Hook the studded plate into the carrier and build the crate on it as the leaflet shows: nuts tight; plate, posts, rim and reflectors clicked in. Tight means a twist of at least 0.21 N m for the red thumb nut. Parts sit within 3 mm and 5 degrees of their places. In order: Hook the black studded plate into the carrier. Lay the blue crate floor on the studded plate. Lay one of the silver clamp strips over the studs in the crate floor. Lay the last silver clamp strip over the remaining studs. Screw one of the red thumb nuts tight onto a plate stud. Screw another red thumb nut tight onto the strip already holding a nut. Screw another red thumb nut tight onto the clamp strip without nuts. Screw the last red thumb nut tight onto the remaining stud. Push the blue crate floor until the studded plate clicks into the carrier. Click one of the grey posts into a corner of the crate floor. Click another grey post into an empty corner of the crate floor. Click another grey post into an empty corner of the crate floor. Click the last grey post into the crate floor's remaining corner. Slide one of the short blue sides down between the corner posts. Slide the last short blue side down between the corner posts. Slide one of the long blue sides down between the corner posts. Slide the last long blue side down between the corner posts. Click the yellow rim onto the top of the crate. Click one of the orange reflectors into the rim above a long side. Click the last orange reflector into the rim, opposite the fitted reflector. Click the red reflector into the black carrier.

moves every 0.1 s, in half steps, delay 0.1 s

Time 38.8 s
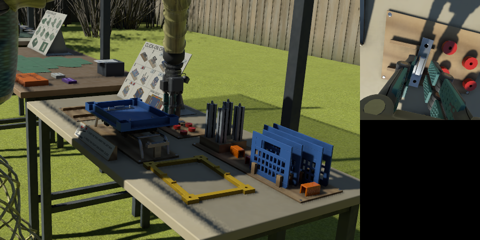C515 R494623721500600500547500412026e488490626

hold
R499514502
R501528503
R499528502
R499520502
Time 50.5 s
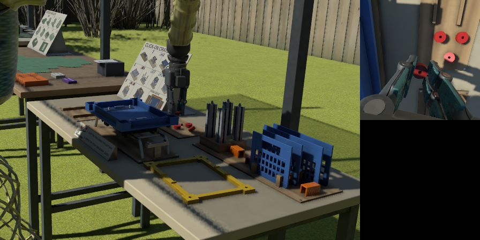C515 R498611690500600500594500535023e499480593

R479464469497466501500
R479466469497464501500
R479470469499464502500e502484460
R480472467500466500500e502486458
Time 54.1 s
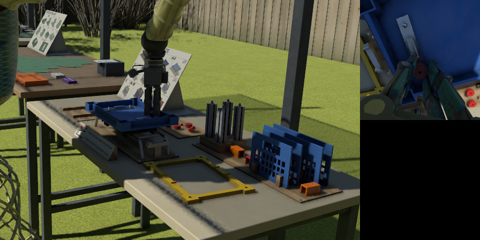C515 R478604657499600501505499600023e501473563

R500490500497500501500
hold
R500498500
hold
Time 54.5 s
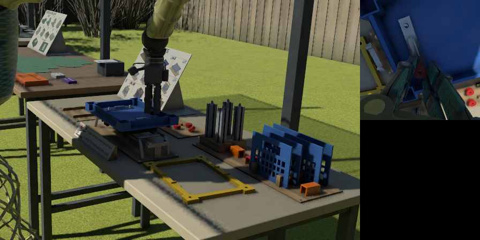C515 R479602657499600500505500600023e501472562

hold
hold
R499502502
R499506502501500498500
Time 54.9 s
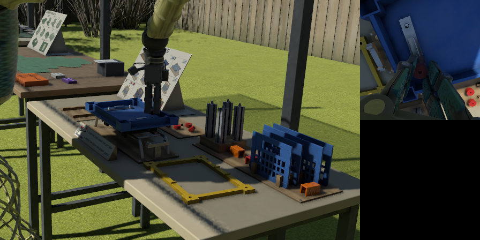C515 R479602657499600500505500600023e501472562

R499510502
R499510502
R499512502
R500512500
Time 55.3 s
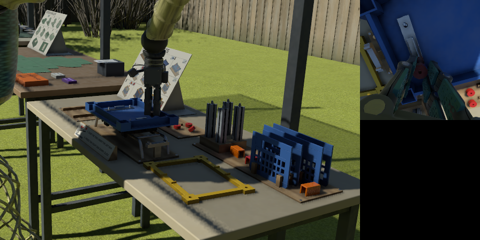C515 R479604657500600500505500600023e501473563

hold
hold
R500502500500542500500e502502501
R500502500502586501500
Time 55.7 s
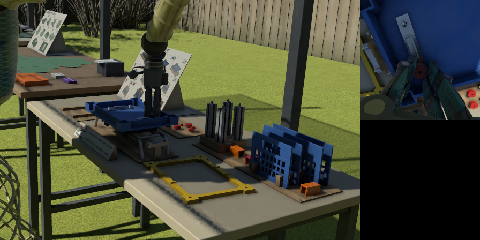C515 R479605657500600500505500600023e501473564

R500502500503602499500e499496504
R500502500501604498500
R500502500501604498500e499498502
R500502500501604498500
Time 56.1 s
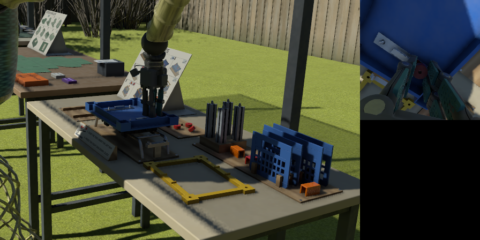C515 R479605657499600500569500573023e501472565

R500502500503602499500e499498502
R500500500503602499500
R500500500501604498500e499496504
R500500500501604498500
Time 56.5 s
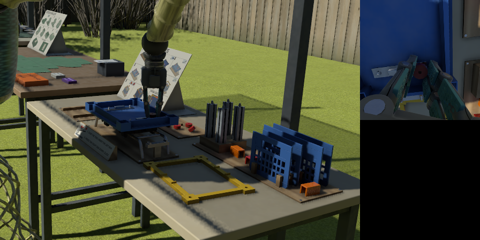C515 R479605657499600500600501504023e501471565

R500500500501604498500e498496506
R500500500501602498500
R500500500501602498500e498494506
R500500500500602500500
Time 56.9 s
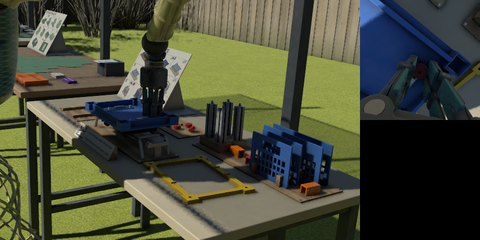C515 R479605657499600500573501432023e500470566

R500500500500602500500e497494509
R500500500501604498500e497494509
R500500500501604498500
R500500500500602500500
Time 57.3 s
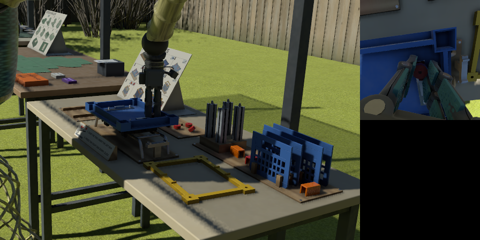C515 R479605657499600500504500400023e500469567

R500500500500602500500e471436558
R500500500501602498500e464422572
R500498500499596497500
R500498500501560498500
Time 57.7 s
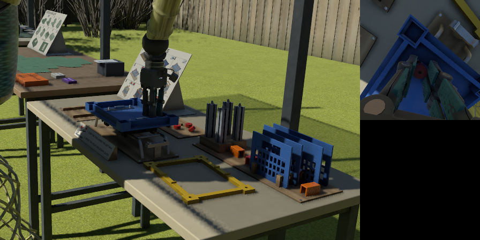C515 R478605657499600501433500426023e495458577

R501498498501522498500
hold
hold
R500498500500498500510
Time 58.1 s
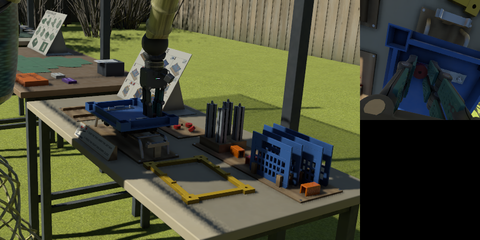C515 R478605657499600501415499447023e493455580

R499498502500492500508
R499498502499456497500e504508495
R497500501498416499500
R497502501500400500500e511520481
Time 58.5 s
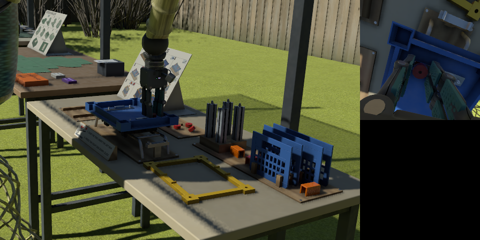C515 R478605657499600500424500435031e494456579

R500502500500398500500e512522479
R500500500500396500500e509520480
R500498500500396500500e508518484
R497500501498398499500e509518486
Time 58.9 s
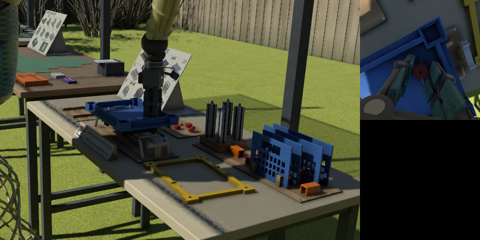C515 R478605657499600501491500400031e496460575

R499500502498398499500
R500500500499396502500e506516489
R499498502499396502500e505514485
R500500500500398500500e504512489
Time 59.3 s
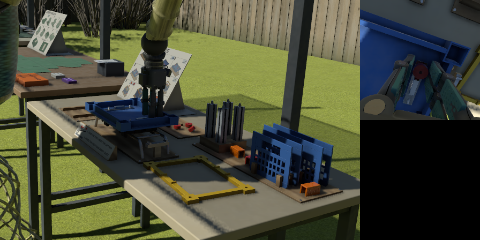C515 R478605658499600500564501423031e498463572

R500502500500396500500e505512491
R498500499500396500500e505512491
R498500499498396499500e505512491
R499500502498396499500
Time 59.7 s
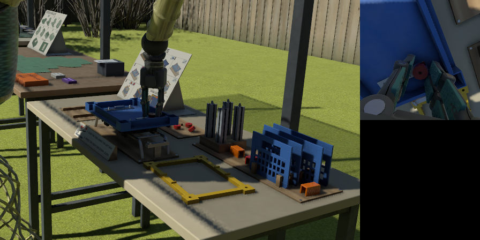C515 R478605657499600500600501491031e499466570

R499500502500398500500e503508492
R500500500500396500500e504510489
R501500498500396500500e503510491
R500500500500398500500e503508492
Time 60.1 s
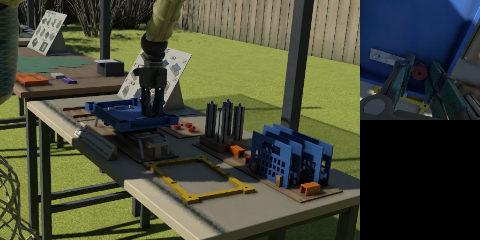C515 R478605657500600500576500565031e499468568

R499500502500396500500e502510494
R499498502498396499500e502508494
R500498500498400499500
R498500499499402502500e502506494
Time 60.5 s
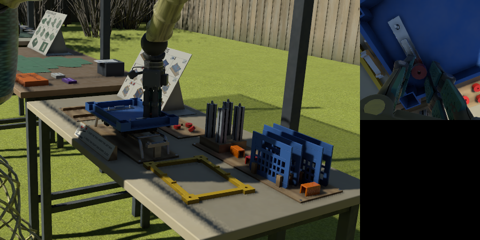C515 R478605658500600500508500600031e500470567

R497500501499402502500e504512495
R500500500500402500500
R500500500500400500500e502504494
R499500502500400500500e502508494
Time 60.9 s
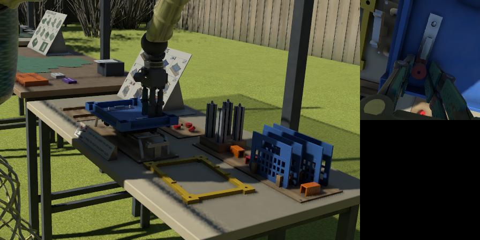C515 R478605657499600501438499579031e500471566

R500500500500402500500e502508494
R500500500500402500500e502506494
R498500499500414500500
R498500499498452499500e501504498
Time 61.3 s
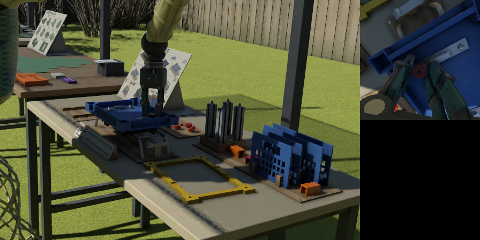C515 R478605657499600501401499515031e501473565

R499498502
R500500500500498500500
R500500500
hold
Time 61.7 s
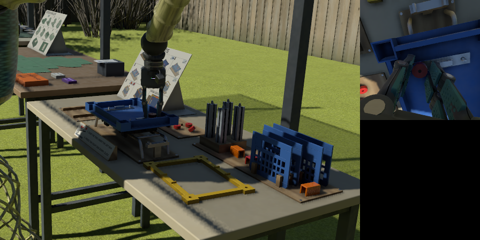C515 R478605658500600501400500493031e501473564

R499498502500514500488
R500500500500550500500
R500500500500584500500e499494502
R496500499500598500500
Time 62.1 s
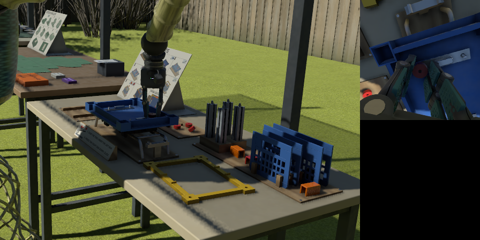C515 R479605658500600501400500509026e501472565

R496500501500600500500e500494500
R496500501500600500491
R496500501502600501500e499496502
R496500501502600501500e500498500
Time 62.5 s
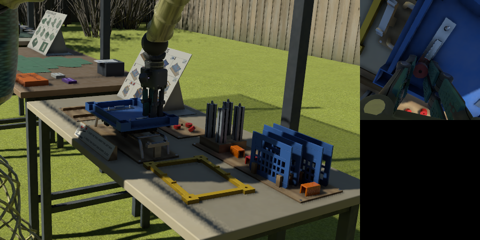C515 R479605657500600500433500574025e500471566

R496500501502600501500e499498502
R495500502502600501500e499496504
R495500502502598501500e498494506
R495500502503600499500e498496506
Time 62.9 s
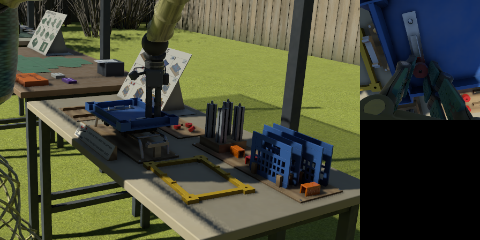C515 R479605657500600500502500600025e500470567

R495500502503602499500
R494500504503604499500e498494506
R496500505503604499500
R496498505503604499500e497492501
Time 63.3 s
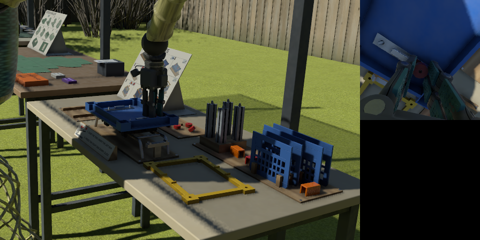C515 R479605657500600499571501570025e500468568

R496498505503604499500
R496498505503604499500e475440551
R499498504503604499500e462418576
R498498506501604498500
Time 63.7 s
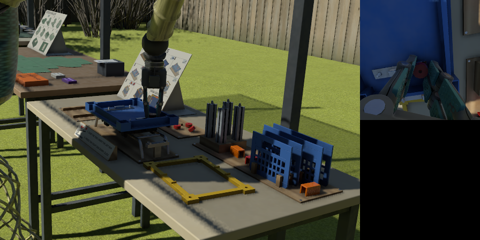C515 R479606657499600500600501500025e497463573

R501498504501604498500e478464537
R501498504501604498500e482472532
R501496503501604498500e480472533
R501496503501604496500e477468534
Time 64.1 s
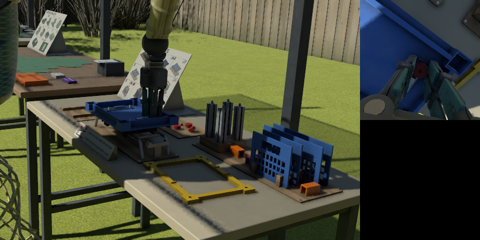C515 R478606657498600500570501429025e492453582

R501496503501606498500
R503496503501608498500e471466545
R504496501501610498500
R504496501501610498500e464464553
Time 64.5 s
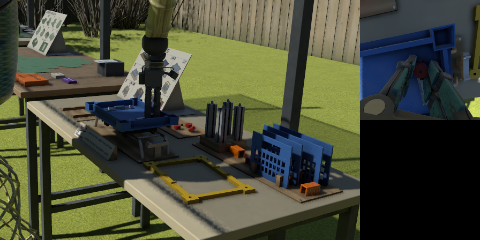C515 R478606657498600500498500400025e487447590

R504494501499608497500
R503494499499608497500e454460564
R503494499499582497500
R503494499499538497500
